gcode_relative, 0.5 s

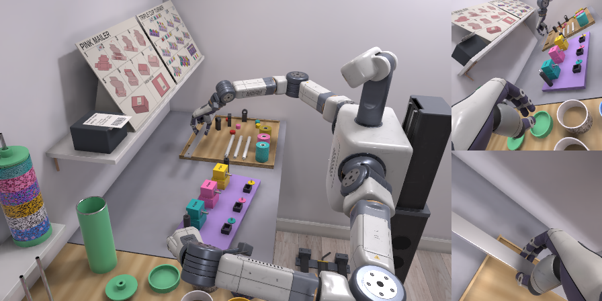R 654 -350 113, 0 -1 -100, 100 -5 0, 23, tips 15 27 124, 24 64 126, 6 64 125, -10 42 56, -22 42 51. L 490 424 172, 17 -29 -94, -47 81 -34, 5, tips 15 -37 124, 24 -57 125, 6 -56 126, -10 -40 66, -22 -39 60. Base. Camera 290 1060 861, 15 -85 -50, -98 -18 1

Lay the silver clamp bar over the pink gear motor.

T1 G91 G1 X-44.2 Y134.7 Z16.1 A-0.1 B0.0 C-2.1 S8.1
